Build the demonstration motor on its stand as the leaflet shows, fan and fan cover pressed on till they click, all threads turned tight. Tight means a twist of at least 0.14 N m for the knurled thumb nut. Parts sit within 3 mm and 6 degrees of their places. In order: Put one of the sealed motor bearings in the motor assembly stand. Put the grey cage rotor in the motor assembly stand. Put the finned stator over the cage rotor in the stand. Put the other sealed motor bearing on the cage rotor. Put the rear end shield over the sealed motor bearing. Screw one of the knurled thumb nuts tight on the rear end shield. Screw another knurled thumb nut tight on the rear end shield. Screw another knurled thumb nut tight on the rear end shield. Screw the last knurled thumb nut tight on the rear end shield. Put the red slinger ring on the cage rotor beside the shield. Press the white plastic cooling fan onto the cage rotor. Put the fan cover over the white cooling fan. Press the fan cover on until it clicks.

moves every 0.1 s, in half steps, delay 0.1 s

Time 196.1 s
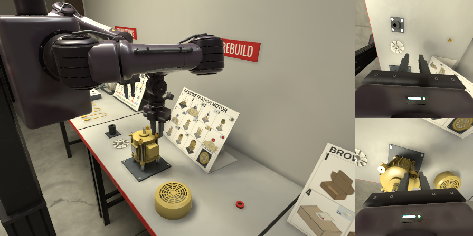C525 R481616452500600500585500447027e519521394 L438599524500600500578500563026e370500522

hold
hold
hold
R498484499501496498500
R501466498501492498500e501474496
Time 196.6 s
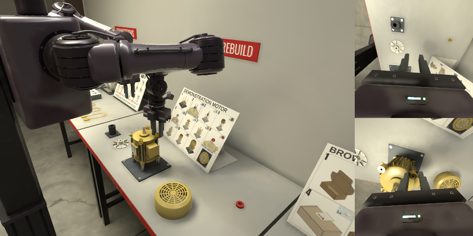C525 R481615451500600500585500447027e519521394 L438599524500600500578500563026e370500522

R512452495500482500500e499446492
R529442494500474500500e496428486
R558438495500478500500e498428469
R586442493500488500500e502450452
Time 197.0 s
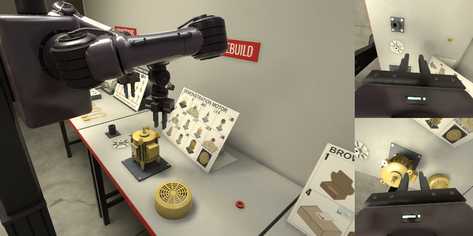C525 R488603451500600500592500462027e518507389 L438599524500600500578500563026e370500522

R602450493500500500500e504472453
R609462491500508500500e503480460
R611470491500514500500e497476476
R610478490500518500500e496480486
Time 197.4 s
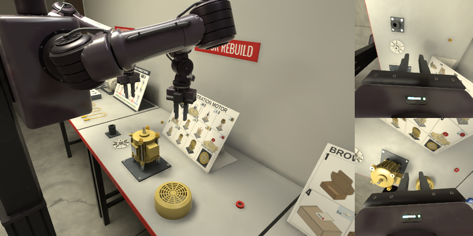C525 R509594450500600501591500459027e519502381 L438599524500600500578500563026e370500522

R604496493500518500500e498496499
R596514493500516500500
R563528494500510497500
R528536495500504497500
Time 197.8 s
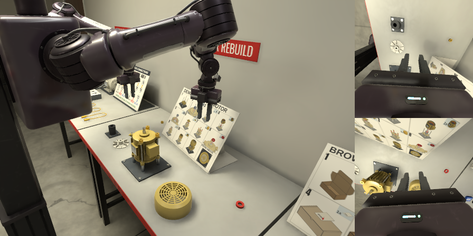C525 R531595449499600501585501448027e519501379 L438599524500600500578500563026e370500522

R507524498
Re503514505
hold
hold
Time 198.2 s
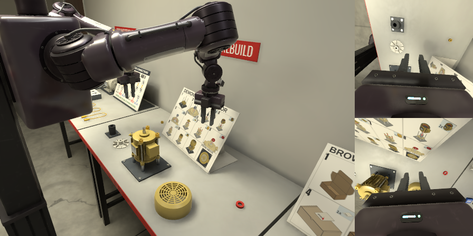C525 R533599449500600500585500447027e520504379 L438599524500600500578500563026e370500522

hold
hold
hold
R497498500
hold
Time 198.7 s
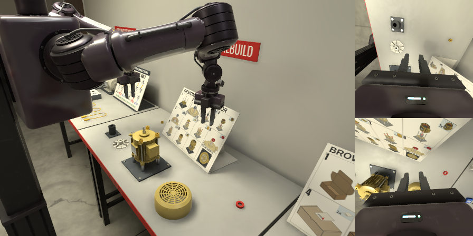C525 R533599449500600500585500447027e520504379 L438599524500600500578500563026e370500522

hold
hold
B503502497
B511506487
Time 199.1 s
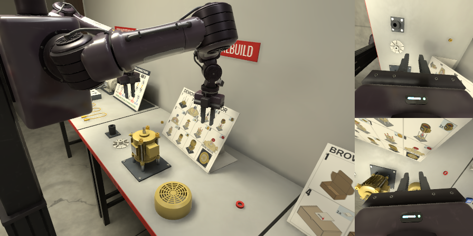C525 R533599449500600501585500447027e520504380 L439599524500600500578500563026e370500522

B521511476
B527514469
B527513470
B520510478
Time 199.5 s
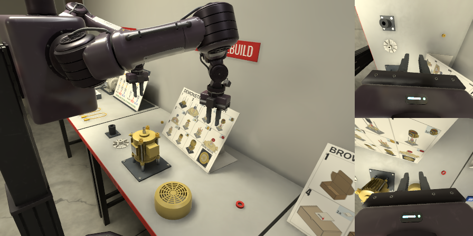C525 R540599449500600500581500441027e521504381 L451599531500600500582500557026e381500532

B509504490
hold
hold
hold
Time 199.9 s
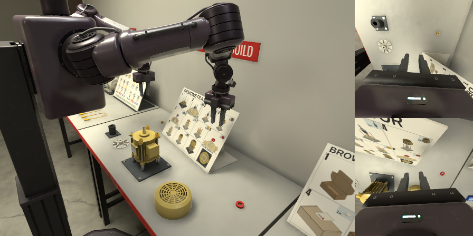C525 R543599448500600500579500439027e523504380 L456599533500600500584500554026e387500538

hold
hold
hold
hold
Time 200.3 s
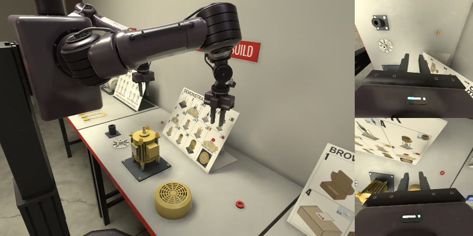C525 R543600449500600500579500439027e522504381 L457600533500600500584500554026e388500537

hold
hold
L505512506500482500500
L517530522500460500512
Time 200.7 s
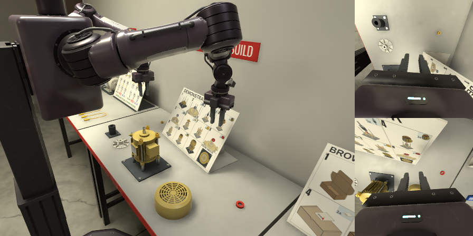C525 R542599448500600501579500439027e522504380 L456599533500600500583500556026e388500537

L526546533500438500500
L532558542500420500500
L532564545500412500500
L534566546501406498500
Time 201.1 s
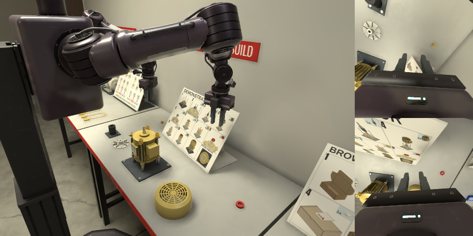C525 R543599448500600500579500439027e522504381 L463611541500600500544501590038e395507538

L535568547501404498500
L535568547501404498500
L537570548503404500500
R498500499 L535574547503406500500
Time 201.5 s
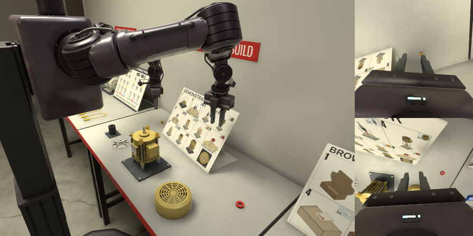C525 R543599448500600500579500439027e522504380 L471626552500600499472500596038e405520537

L532578542501416498500
L526576536501428498500e575574445
L517564522501452498500
L510544510503476500500
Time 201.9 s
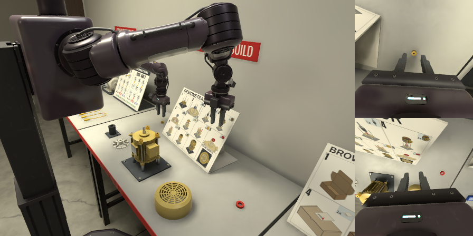C525 R543599448500600500579500439027e522504380 L478644561500600499423500563038e419536529

L500522503
L498504499501498498500
hold
hold
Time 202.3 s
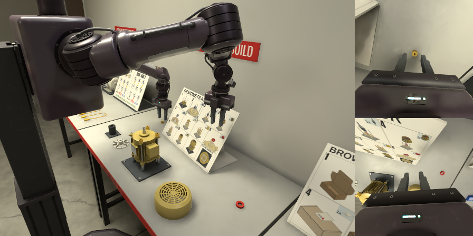C525 R543599448500600500579500439027e522504380 L479649562500600500418500558038e425543522

hold
hold
L493496495
L492494494
hold
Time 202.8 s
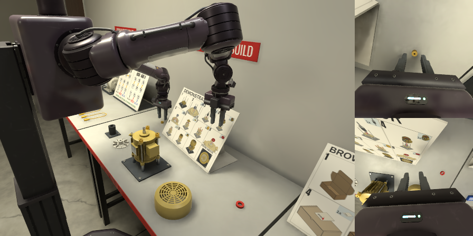C525 R543599448500600500579500439027e522504380 L479649562500600500418500558038e424542523

hold
hold
L493518495
L492536494
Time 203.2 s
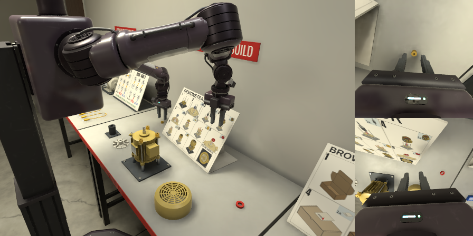C525 R543599448500600500579500439027e522504380 L479648562500600500418500558038e424542523

L492536494
L493524495
L493510495
L493500495
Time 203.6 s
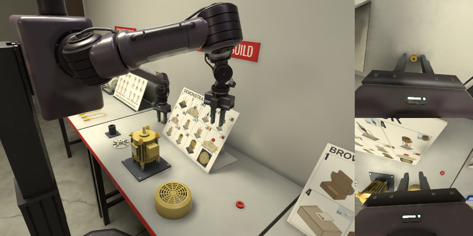C525 R543599448500600500579500439027e522504380 L478656562500600500419500558038e428550516

hold
L492496494500502500462
hold
L493496495500500500500
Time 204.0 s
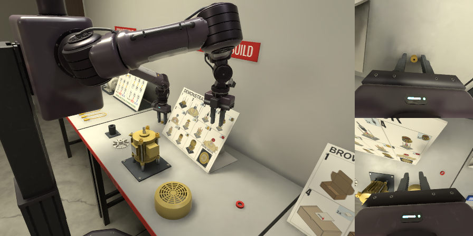C525 R543599448500600500579500439027e522504380 L479657562500600500419500558038e429551515

hold
hold
hold
hold
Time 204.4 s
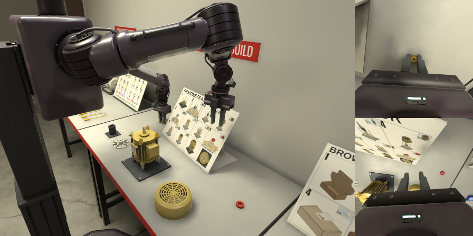C525 R543599448500600500579500439027e522504380 L479657562500600500419500559016e429551515

hold
hold
L492496494
L490496493
hold
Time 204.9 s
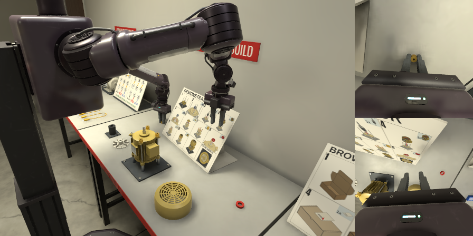C525 R543599448500600500579500439027e522504380 L479657562500600500419500558015e429551515

hold
L492496494
hold
L492492494
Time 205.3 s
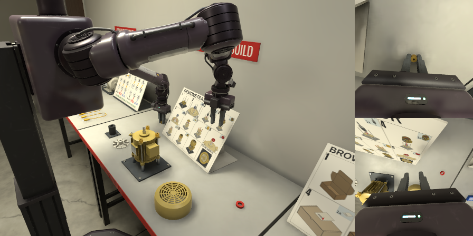C525 R543599448500600500579500439027e522504380 L478657562500600500419500558015e428550516

L489472488500494500500
L487448476500488500500
L484436457500478500500
L479436439500468500500
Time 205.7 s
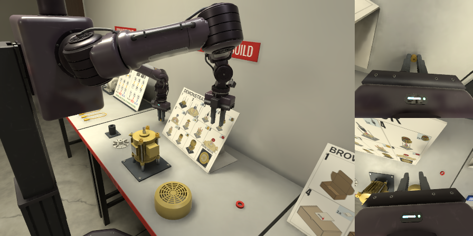C525 R543599448500600500579500439027e522504380 L477649559500600500415500553015e422544525

L478438423498462499500
L476436405497450500500
L474436391499442502500
L472440383499438502500
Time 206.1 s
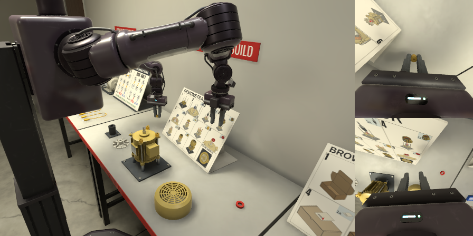C525 R543599448500600500579500439027e522504380 L473635541501600501402501521015e405537535

L470444379497436500500e484480508
L470448379497434500500e507458505
L469450378499432502500e522444501
L467452377498432503500e536440494
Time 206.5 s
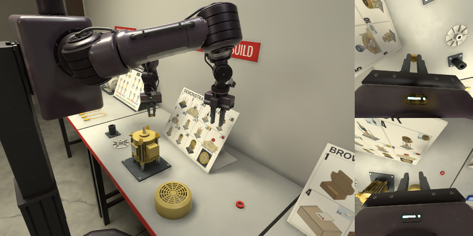C525 R543599448500600500579500439027e522504380 L467623515501600501404502472015e400532538

Re500502507 L469452378496434502500e546436486
L468454375497434500500e551440480
L465458375499432502500e563448469
L465462375498430503500e573452459
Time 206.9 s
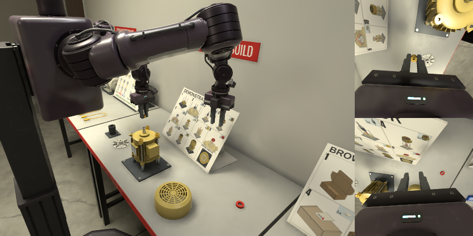C525 R543599448500600500579500439027e522504380 L460612489502600501431502428015e407518536

L467468377498432503500e576454451
L468480379499434502500e578482445
L472496394499440502500e571512447
L480516427497458500500
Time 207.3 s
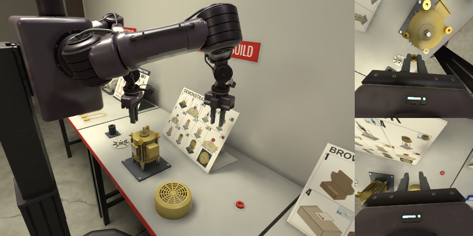C525 R543599448500600500579500439027e522505380 L454606462500600501475501403015e424510525

L486526461498476499500
L492518484
hold
hold
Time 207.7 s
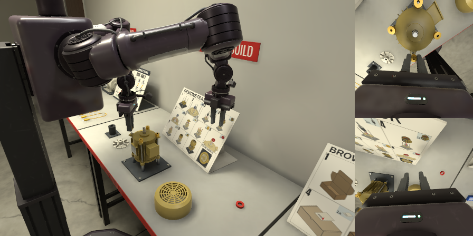C525 R543599448500600500579500439027e522504381 L452610455501600500490500400015e432514519

hold
hold
hold
L499500502
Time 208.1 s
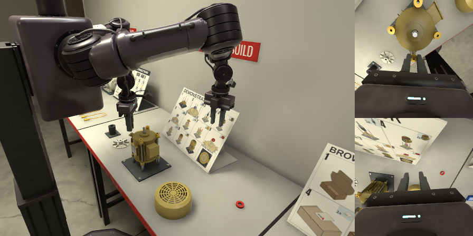C525 R543599448500600500579500439027e522504380 L452610455501600500490500400015e432514519

L501500506
L501500506
L499500502
hold
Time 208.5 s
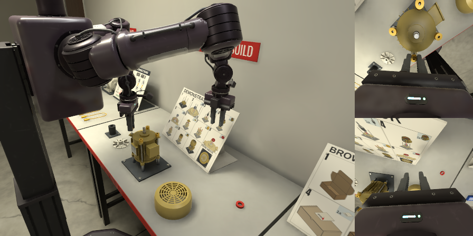C525 R543599448500600500579500439027e522504380 L453611455501600500490500400015e432514520

hold
L497500500
L497510500499496502500
L496520499
L497522500500498500500
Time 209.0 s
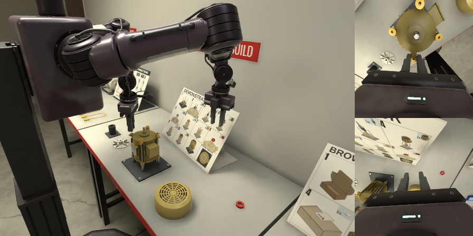C525 R543599448500600501579500439027e522504380 L453612455500600500491500400015e432515520

L497516500
L496508499
hold
hold
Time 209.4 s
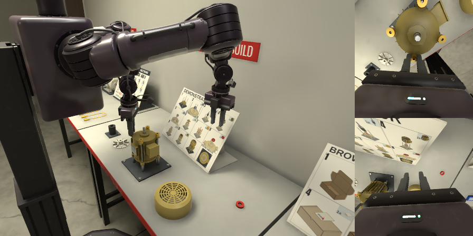C525 R543599448500600500579500439027e522504380 L453615455500600500492500400015e432518519

L496500499500548500500
L496500499500598500500
L496500499500614500500e504472491
L496500499500614500500
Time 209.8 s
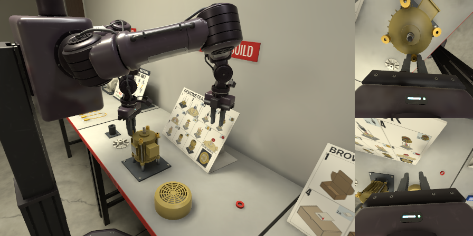C525 R543599448500600500579500439027e522504380 L453615455500600500457500410015e433516519

L496500499500616500500
L496500499500616500500e504472491
L496500499500616500500
L496500499500616500500e505470486
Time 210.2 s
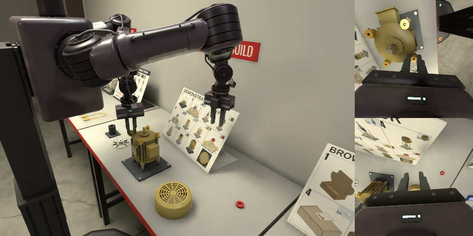C525 R543599448500600500579500439027e522505380 L453615455500600500403500476015e434510516

L497500500499616502500
L498500499500614500500e504470483
L498500499500614500500
L498500499500616500500
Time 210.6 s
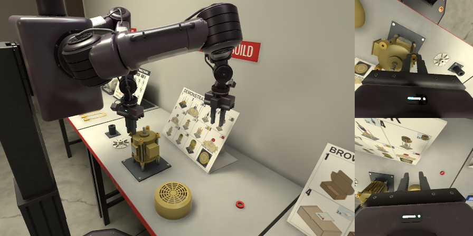C525 R543599448500600500579500439027e522505380 L453615455500600500420500560015e435503512

L497500498498616499500e504470476
L497500498498614499500
L497500498500616500500
L497500498500616500500
